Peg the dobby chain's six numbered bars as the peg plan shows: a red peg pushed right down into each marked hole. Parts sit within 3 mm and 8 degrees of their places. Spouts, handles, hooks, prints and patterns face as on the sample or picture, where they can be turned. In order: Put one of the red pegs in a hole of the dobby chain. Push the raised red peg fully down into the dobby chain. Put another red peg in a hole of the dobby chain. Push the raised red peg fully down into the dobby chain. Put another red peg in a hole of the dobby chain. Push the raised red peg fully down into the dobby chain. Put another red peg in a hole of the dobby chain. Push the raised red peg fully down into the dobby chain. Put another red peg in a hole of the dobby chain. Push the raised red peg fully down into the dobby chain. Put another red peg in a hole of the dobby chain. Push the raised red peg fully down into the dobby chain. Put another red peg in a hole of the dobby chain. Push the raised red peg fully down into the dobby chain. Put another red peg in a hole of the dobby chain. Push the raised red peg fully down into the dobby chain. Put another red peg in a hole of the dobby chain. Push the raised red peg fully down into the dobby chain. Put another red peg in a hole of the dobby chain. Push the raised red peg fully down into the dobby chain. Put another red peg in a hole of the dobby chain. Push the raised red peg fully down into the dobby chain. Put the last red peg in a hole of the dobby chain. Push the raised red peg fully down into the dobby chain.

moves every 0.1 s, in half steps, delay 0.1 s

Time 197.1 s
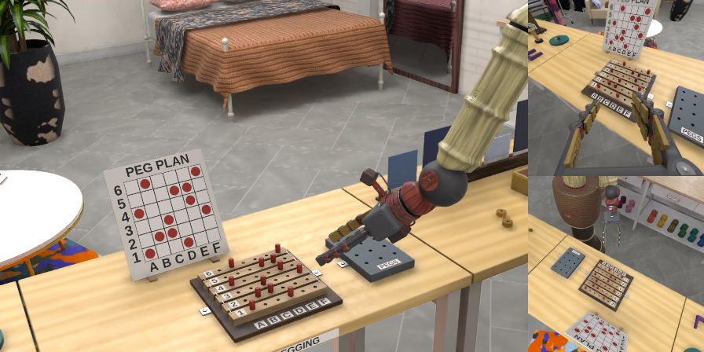C524 R526667529436566538551500586075e628533507

R504496501500500500540
R502496499500500500540
R502496499500500500539
R502496499
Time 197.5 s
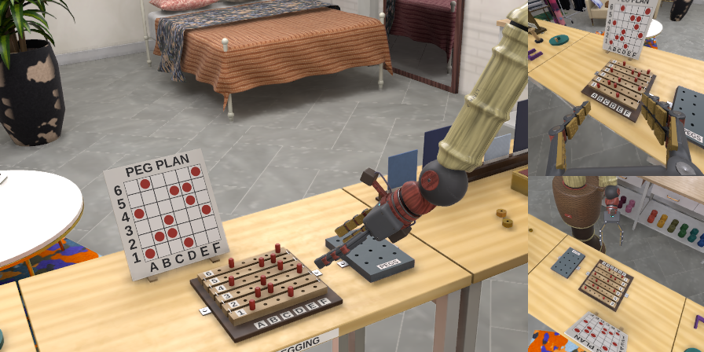C524 R526667529436567538551500586106e628533507

hold
hold
hold
hold
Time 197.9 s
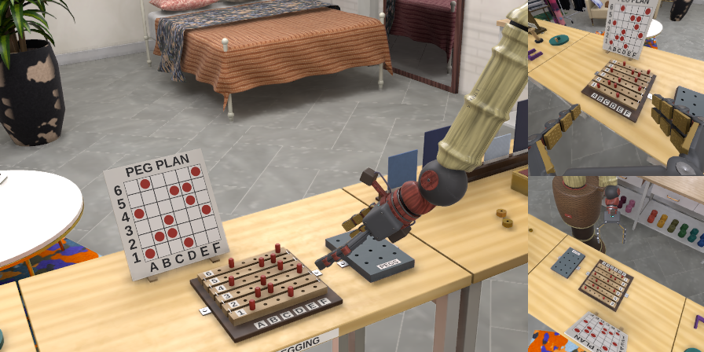C524 R526667529436567538551500586132e628533507

hold
hold
hold
hold
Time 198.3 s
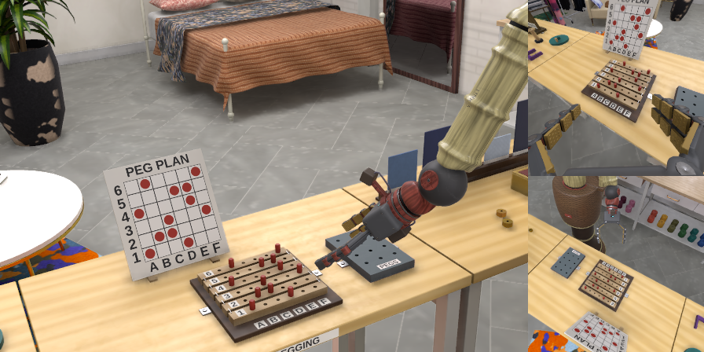C524 R526667529436567538551500586132e628533507

hold
hold
hold
hold
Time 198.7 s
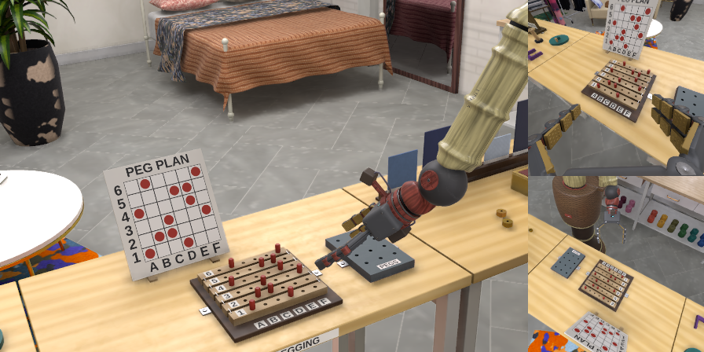C524 R526667529436567538551500586132e628533507

done
